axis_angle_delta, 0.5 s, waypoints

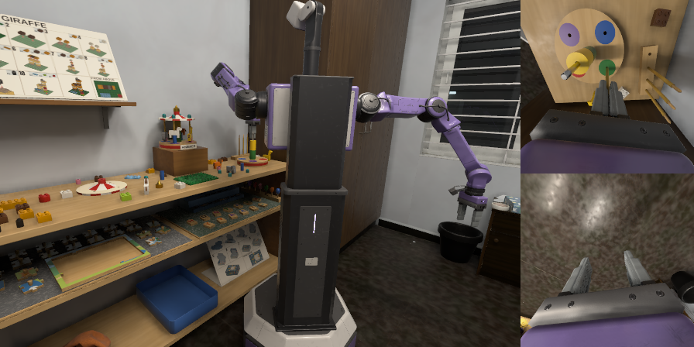R -15 -729 652, 0 0 -100, 100 7 0, 60. L 578 203 938, 0 0 -100, 86 51 0, 7. Base. Camera -1057 263 1120, 97 -7 -24, -6 -100 3

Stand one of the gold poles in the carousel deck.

right position: 0.0 0.0 0.0
left position: 0.0 0.0 -1.4; rotation: 0.63 -0.26 -0.73 0.1; gripper: 0.0
base: 0.0 0.0 0.0
